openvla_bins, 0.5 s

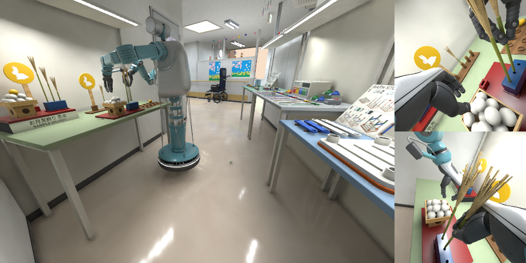R -584 -398 1220, 15 99 7, -91 16 -38, 0, tips 15 38 124, 21 51 126, 4 52 125. L -671 -317 1104, 2 93 37, 77 22 -60, 24, tips 15 -28 124, 21 -66 125, 4 -66 125. Base. Camera 1036, -1 -93 -37

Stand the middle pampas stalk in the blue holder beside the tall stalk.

128 136 131 131 128 128 0 128 128 128 128 128 128 128 128 128 128 128 128 128 128 128 64 128 128 128 128 128 128 128 128 128 128 128 128
